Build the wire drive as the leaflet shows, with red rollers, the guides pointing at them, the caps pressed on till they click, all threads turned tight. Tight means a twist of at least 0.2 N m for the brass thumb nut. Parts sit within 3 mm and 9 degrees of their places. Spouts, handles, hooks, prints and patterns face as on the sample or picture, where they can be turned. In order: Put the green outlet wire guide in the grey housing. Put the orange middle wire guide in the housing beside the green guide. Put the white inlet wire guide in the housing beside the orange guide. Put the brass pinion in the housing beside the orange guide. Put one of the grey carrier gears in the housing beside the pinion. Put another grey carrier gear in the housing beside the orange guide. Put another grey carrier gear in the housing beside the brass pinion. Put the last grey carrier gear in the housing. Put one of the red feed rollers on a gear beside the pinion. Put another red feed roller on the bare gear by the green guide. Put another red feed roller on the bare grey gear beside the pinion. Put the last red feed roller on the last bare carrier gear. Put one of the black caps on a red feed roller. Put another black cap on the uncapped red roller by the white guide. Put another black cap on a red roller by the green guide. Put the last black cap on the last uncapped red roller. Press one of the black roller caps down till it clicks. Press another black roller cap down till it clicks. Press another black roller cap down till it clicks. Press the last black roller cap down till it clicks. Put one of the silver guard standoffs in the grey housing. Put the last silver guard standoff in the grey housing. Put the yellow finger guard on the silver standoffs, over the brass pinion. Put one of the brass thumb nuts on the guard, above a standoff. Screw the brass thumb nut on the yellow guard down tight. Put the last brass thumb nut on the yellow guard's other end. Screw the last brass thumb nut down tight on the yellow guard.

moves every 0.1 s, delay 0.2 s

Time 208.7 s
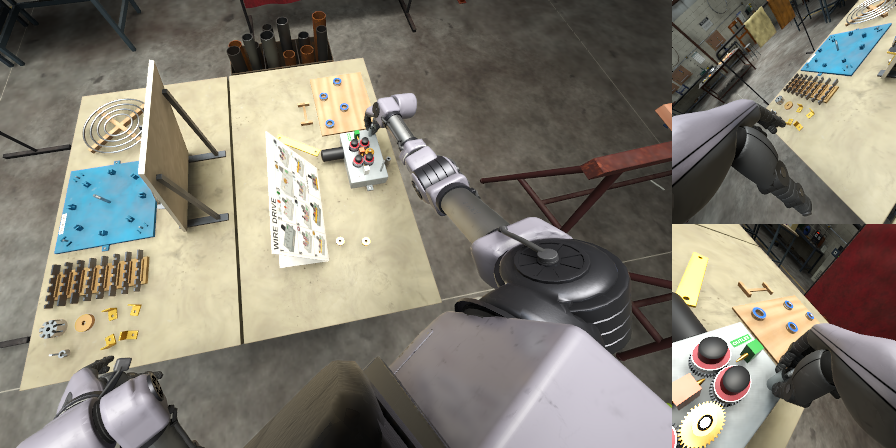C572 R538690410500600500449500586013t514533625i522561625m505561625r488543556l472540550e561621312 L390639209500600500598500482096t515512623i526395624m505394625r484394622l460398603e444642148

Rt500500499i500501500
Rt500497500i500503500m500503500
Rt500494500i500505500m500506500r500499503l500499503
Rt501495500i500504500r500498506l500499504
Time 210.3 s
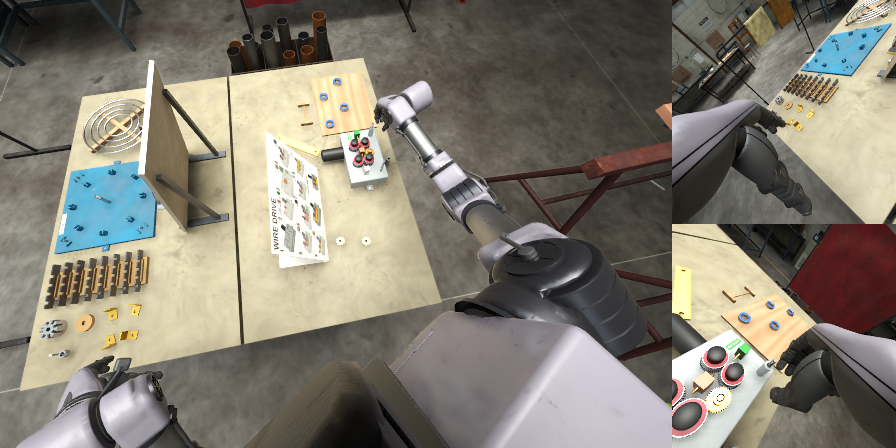C572 R548672397501600501469500595025t515527625i522567626m505567625r489540566l473538559e590630296 L390639209500600500598500482096t515512623i526395624m505394625r484394622l460398603e444642148

R518536476499511500500
R512537484500508500500
R506531491500506500500
R503523495
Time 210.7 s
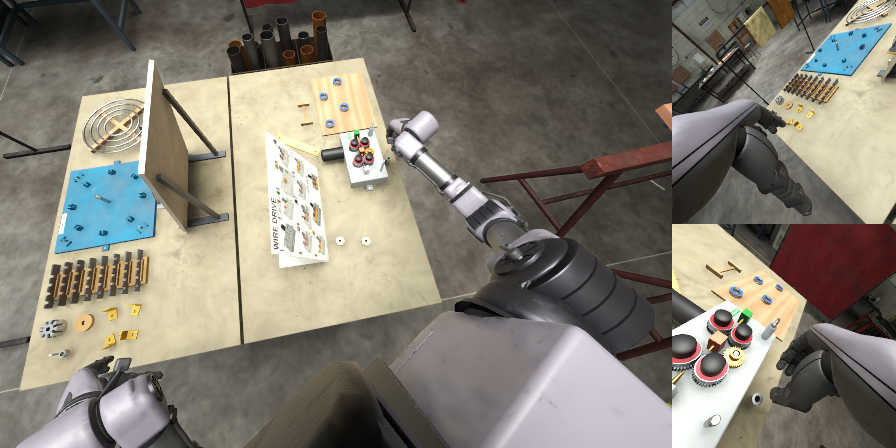C572 R557685384500600500486500599025t515527625i522567626m505567625r489540566l473538559e597634286 L390639209500600500598500482096t515512623i526395624m505394625r484394622l460398603e444642148

R501511499500501500500
R500504500
hold
hold
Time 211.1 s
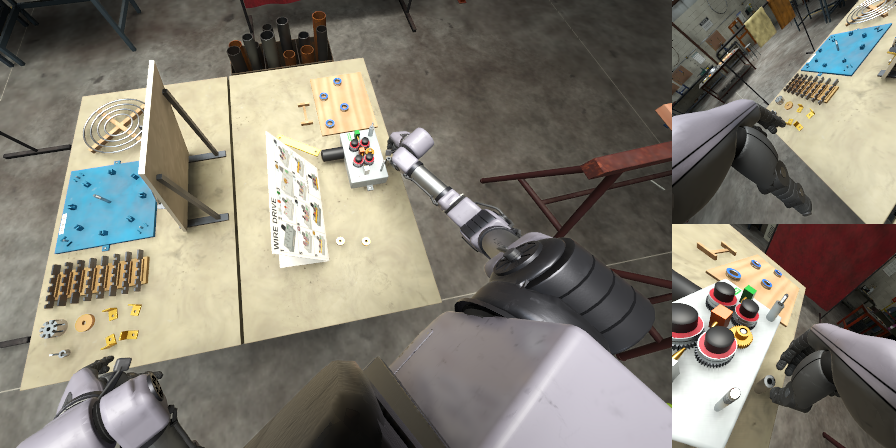C572 R558693383500600500491500600025t515527625i522567626m505567625r489540566l473538559e595636284 L390639209500600500598500482096t515512623i526395624m505394625r484394622l460398603e444642148

R497506500t500499500i500501500m500501500
R494513500t500496500i500504500m500504500
R494516499
R497515500
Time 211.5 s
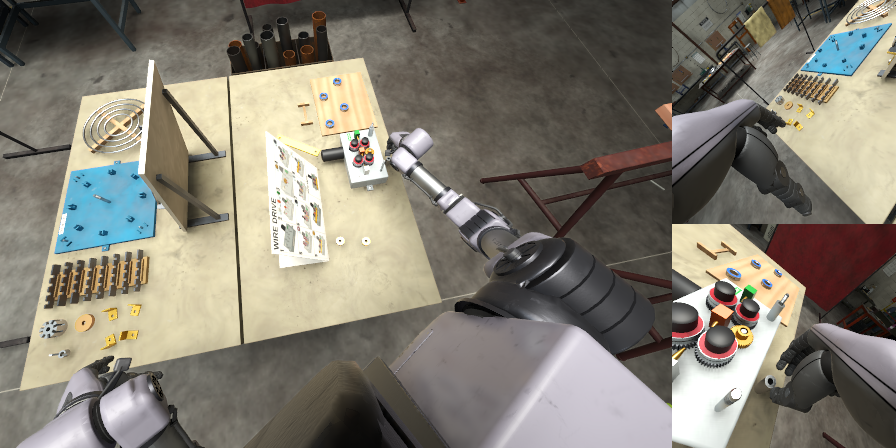C572 R557695383500600500490500600026t515526625i522568626m505567625r489540566l473538559e592638284 L390639209500600500598500482096t515512623i526395624m505394625r484394622l460398603e444642148

R500513500
R501511500
R501508500
R500505501
